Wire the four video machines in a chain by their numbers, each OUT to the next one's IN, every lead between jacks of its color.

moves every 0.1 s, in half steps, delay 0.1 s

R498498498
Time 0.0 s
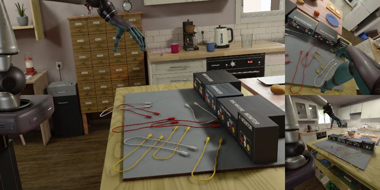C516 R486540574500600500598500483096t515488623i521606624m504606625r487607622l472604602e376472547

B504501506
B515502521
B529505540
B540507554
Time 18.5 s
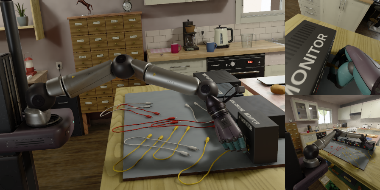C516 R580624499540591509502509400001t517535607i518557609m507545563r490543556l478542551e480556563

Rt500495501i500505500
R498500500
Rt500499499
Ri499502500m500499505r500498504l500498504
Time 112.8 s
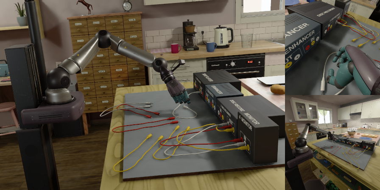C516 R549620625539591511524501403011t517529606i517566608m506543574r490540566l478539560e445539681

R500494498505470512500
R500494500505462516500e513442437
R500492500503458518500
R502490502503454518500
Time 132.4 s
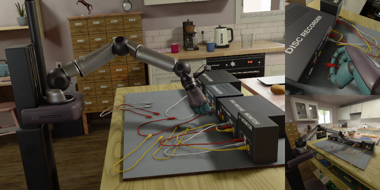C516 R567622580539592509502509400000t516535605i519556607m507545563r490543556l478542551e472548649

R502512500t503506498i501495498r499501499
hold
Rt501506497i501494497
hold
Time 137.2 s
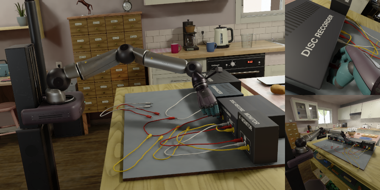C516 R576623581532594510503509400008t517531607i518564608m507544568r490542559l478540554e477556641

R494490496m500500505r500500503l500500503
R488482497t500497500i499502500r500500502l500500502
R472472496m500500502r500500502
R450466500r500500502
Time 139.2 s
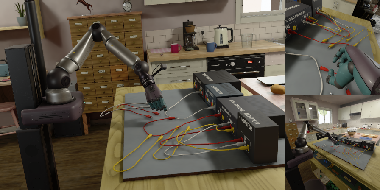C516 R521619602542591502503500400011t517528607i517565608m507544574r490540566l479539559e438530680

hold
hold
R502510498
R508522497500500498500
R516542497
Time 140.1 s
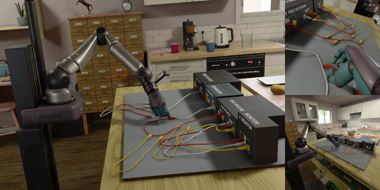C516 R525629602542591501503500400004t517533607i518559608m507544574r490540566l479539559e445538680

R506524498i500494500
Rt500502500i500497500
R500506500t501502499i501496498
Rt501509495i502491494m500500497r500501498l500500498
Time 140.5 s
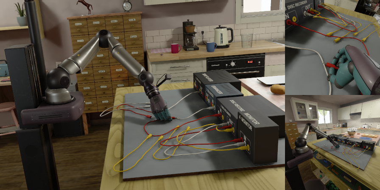C516 R526632601543590501503500400001t517533607i518556608m507544574r490540566l479539559e447540680

Rt502514492i503486491r500500497
Rt502515492i503485491m500500497r500500497l501500497
Rm500500497r500500497
Rm500500497r500500497l501501498
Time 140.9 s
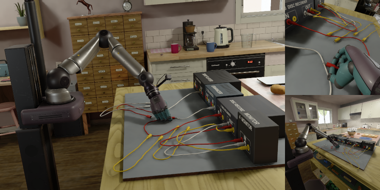C516 R526632601543590501503500400000t518535605i519555607m507544570r490540562l479539556e447540680

Rm500500497r500500497l500500498
R500498500m500500497r500500497l500500498
R500488500
R500470502i503485491m500500497r500501497l500501498
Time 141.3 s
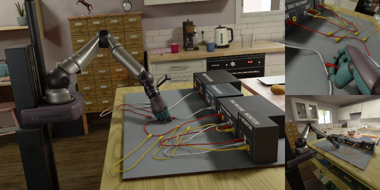C516 R526632602543590501503500400000t518535606i519555608m507544567r490540559l479539554e447540680

R502448504t501513493i503486492m500500497l500501498
R514434519t501508496i502491495l500501498
R534432543502502502500t500506497i501493496m500501498r500501499
R556442572504502502500l500501499
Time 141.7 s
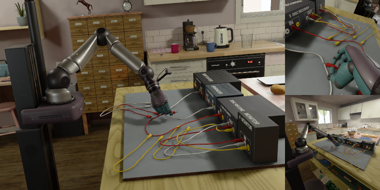C516 R529623605542591502503500400000t518534606i519555608m507544563r490541557l478541552e443537681

R572458593506500502500t501506497i501492496r499501499
R580472604506500502500t501507496i502492495r499501499
R583480608506500502500t501509495i502490494r499501499
R585482608506500504500t501510494i502489493
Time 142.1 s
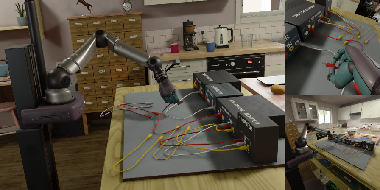C516 R541617622541591504503503400001t518534606i519555608m507545563r490542556l478542551e442542685

R585484608506500504500t501512493i502487492r500501500
R582490604506500504500t502513492i503486491
R582500600506500502500t502515491i503485490
R571516583506500502500t502515492
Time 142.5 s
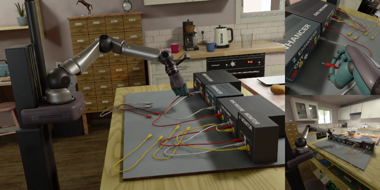C516 R555615640539592507502506400001t518535606i519555608m507545563r490543556l478542551e447549685

R557538556
R536548529
R521544510t502513493i503486492
R510528503502498498500t501508496i501491495r500500499
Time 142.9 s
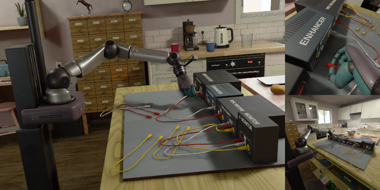C516 R563622648538592508502508400000t518535606i519555608m507545563r490543556l478542551e453556683

Rt501506497i501493496
hold
hold
hold
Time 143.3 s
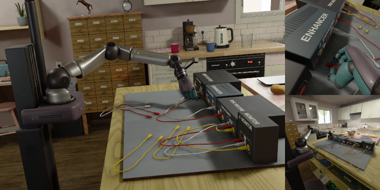C516 R564624648539592509503509400001t518534606i519555608m507545563r490543556l478541551e454557682

R502498498
R506498498
R510496497
R510496497
R510498499500498500500
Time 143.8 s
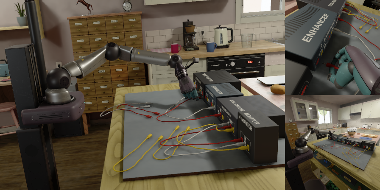C516 R565624648539592509503509400001t518534606i519555608m507545563r490543556l478541551e455558681

R510498499
R512498497
R512498497
R514498499
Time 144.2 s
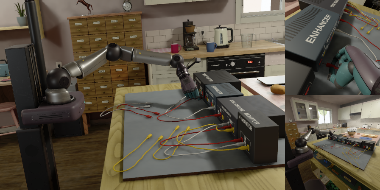C516 R567624648539592509503508400001t518534606i519555608m507545563r490543556l478541551e457559680

R512498499
R508498499
hold
Rt502508496i502491495
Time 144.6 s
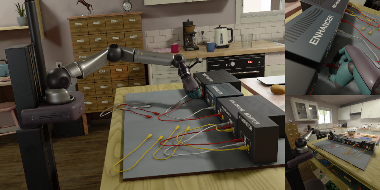C516 R569624648539592509503508400001t517534606i519555608m507545563r490543556l478541551e458560679

Rt502510495i502489493
Rt502511494i503488492
Rt502513493i501486491
R502496502t503517490i501482487
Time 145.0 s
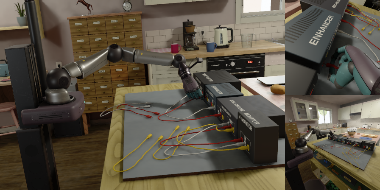C516 R569624648539592509503509400001t517535606i520555608m507545563r490543556l478541551e458560679

R504496500t504521487i504480484
R508496501i505480484
R510496501t504522487i505478484
R512496501
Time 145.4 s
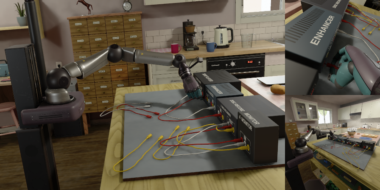C516 R570624649539592509503509400000t517535606i519555608m507545563r490543556l478541551e459560678

R514496501
R518496501
R516496503
R514494505
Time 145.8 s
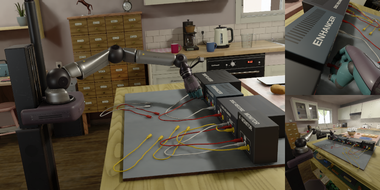C516 R571623649539592509503508400000t516535606i518555609m507545563r490543556l478541551e461562676

R506496504
R504498504
R498498500
R496498498
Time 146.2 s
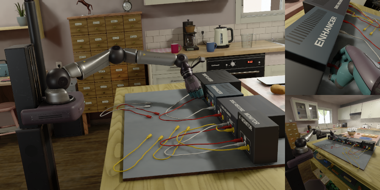C516 R572624649539592509503508400000t516536606i518556609m507545563r490543556l478541551e461562676

R494498496
hold
R496498498
Rt505519489i505480485
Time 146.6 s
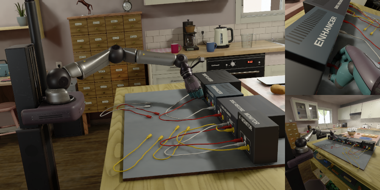C516 R572624649539592509504509400000t517535606i518555609m507545563r490543556l478541551e460561677

Rt504514492i504484489m500501499r500501499l500501499
Rt504510495i503488492
Rt501505498i501494497m500500499
Rt499500500i500501500m500499501r500499501l500499501
Rt500498500i500503500
Rt500495500i500504500
Rt500493502i499507499m500499504r500498502l501498502
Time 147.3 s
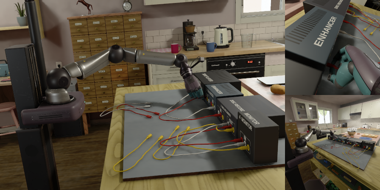C516 R571623649539592509504509400004t517533607i518558609m507545563r490542556l478541551e460561677

Rt500496500i499507498m500499506r500498506l501498503
Rt501501500i500503499m500500506r500500505l501499505
Rt501503499m499500506r500500503
R494490496i500498500m499500505r500500502l500500502
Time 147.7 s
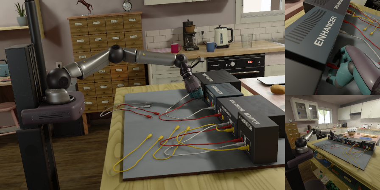C516 R571624649539592509504509400008t517530607i518564608m507544570r490541561l478540556e460561677

R490482497t500498500i499502500m500499504r500500502l500500502
R473470494t500497500m500500502r500500502e477482520
R453462492500498500500i500502500r500500502
R439464467500488500500m500500501r500500502l501500502
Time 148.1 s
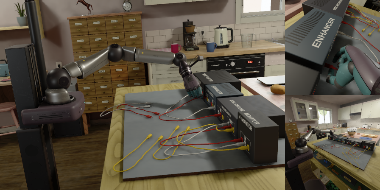C516 R568620648539592509504509400011t518529607i517566608m506544574r490541564l478540558e457558679

R434474431498476498500r500500502
R439490392498462498500
R446498374496456498500r500499501
R453504367496452498500
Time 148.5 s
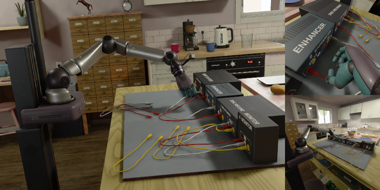C516 R559617634538591516522508403011t518528607i518566608m506543574r490541566l479540559e450543679

R457504365496452498500
R461506365498450498500
R461504367498450496500
R464502376498454496500e505400291
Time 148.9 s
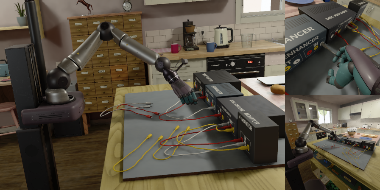C516 R552619612532591524548506413011t518528607i518566608m506543574r490540566l479540559e453523656

R467498388496458496500e492426294
R472498400498462496500e482450301
R472500404498462496500e472468302
R474498406498464496500e465484306
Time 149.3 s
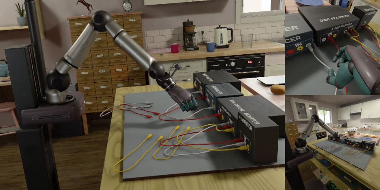C516 R548619595528591530567504426011t518528607i518566608m506543574r490540566l479540559e452513622

R472500404498464496500e457498315
R472500396500460496500e450514319
R469502386500458496500e444530326
R469500388500458496500
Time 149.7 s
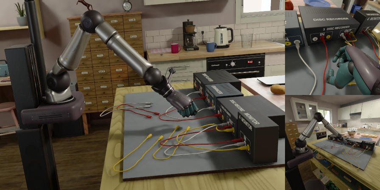C516 R544620578522591535582502442011t518528607i518566608m506543574r490540566l479540559e445514592

R470500398500462496500
R476500422500470496500
R481500443500478498500
R487500467
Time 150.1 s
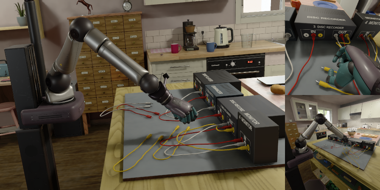C516 R540620563517591538591500459011t518528607i518566608m506543574r490540566l479540559e439520575

hold
hold
hold
hold
hold
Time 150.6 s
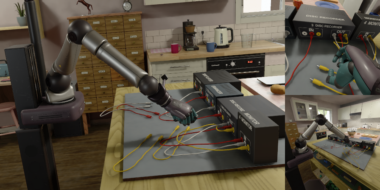C516 R539620561516591539592500461011t518528607i518566608m506543574r490540566l479540559e438520573

R498498502
R498498504
hold
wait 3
R500508506500498498500
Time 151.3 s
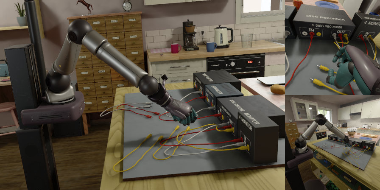C516 R539620561516591539592500461011t518528607i518566608m506543574r490540566l479540559e438520574

R503518512
R508536519502496498500
R510548525t500505500i500495500
R510554525
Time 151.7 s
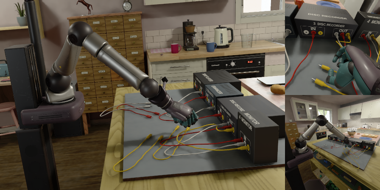C516 R540625564516590540593500463010t518529607i518565608m506543574r490540566l479540559e440524571

R508550521i501495500
R505536514i501495500
R501522508t500501500i501495500
Rt500502500i500495500
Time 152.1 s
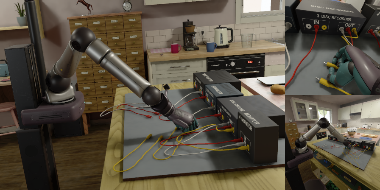C516 R542632567516590540593500463002t518533607i519558608m506543574r490540566l479540559e442528568

R498504504t500499499i500499499
Rt500505497i501493496m500500498r500500499l500500499
Rt501512494i502488493m500500497r500500497l500500497
Rt502516492i503485491m500500497
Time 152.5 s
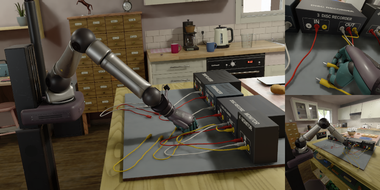C516 R542632567516590540593500463000t518534605i519555607m506543573r490540565l479540558e442529568

Rt502515493m500500497r500500497
Ri503486492m500500497r500500497l501501498
Rm500500497l501501498
R498496502t502515492m500500497r500500497l501501498
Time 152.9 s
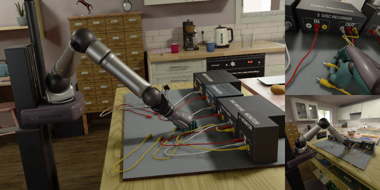C516 R542632567516590540593500463000t518535606i519555607m507543569r490540561l479540555e442529568

R498488502m500500497r500500497l500500498
R500470502500502500500
R502450502500506502500t501512495i502489494m500500497r500501497l500500498
R508438503502514506500t500507497i501492496m500500497l500501498
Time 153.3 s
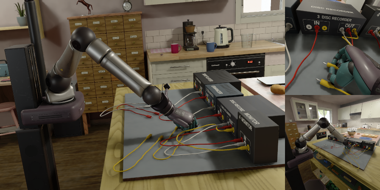C516 R542629567516590540592500462000t518535606i520555608m507543566r491540558l479541553e442526570

R515442507503526510500m500501498
R523450508505536514500m500501499r499501499
R527462510507542513500m500501499r499502499
R531470508507546513500t502509496i502491495m500501499
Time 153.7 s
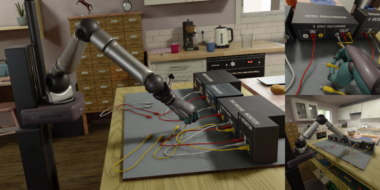C516 R545620568517590539584507446000t517535606i519555608m507544563r490542556l478541551e447518586

R531476508509548513500t501508496i502492495
R531482510509548513500i502492496
R529486510511548513500t501509496i501491495r500501500
R531488510511546513500t501508496i501492495
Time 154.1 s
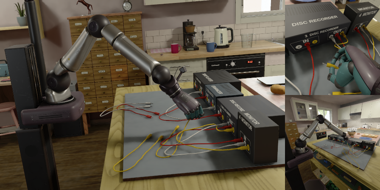C516 R551617569521590539566517426001t517535606i519555608m507545562r490543556l478542551e456519605

R531488508513546511500i501492496
R531488508513546511500
R531490508513548509500
R531492510515548509500
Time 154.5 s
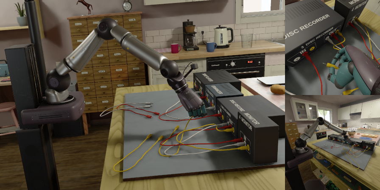C516 R556615571525588540542527413001t517535606i519555608m507545562r490543556l478542551e463524617

R531496510515548507500
R533502509517546507500
R533510507514544505500
R533522507514538505500
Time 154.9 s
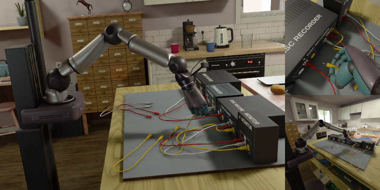C516 R562616573532586540517536408001t517535606i519555608m507545562r490543556l478542551e468532623

R531536506510530503500
R526542504508520501500
R518540501
R508528499
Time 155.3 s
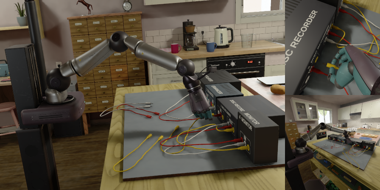C516 R568622573536585539503541409001t517535606i519555608m507545562r490543556l478542551e473540623

hold
hold
hold
R498498500
Rt500507497i502492495
